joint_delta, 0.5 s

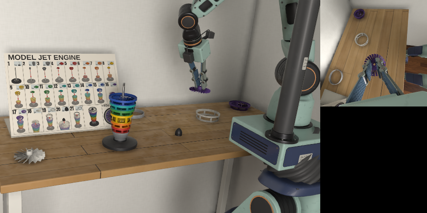R joints -64 10 -28 125 -31 56 121, 379 101 976, 22 -45 -86, -90 -43 -1, 16. Torso joints 313. Base. Camera -768 911 1300, 83 -47 -30, -46 -88 10

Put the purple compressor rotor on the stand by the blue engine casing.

R441528592364519573410484 B500500500
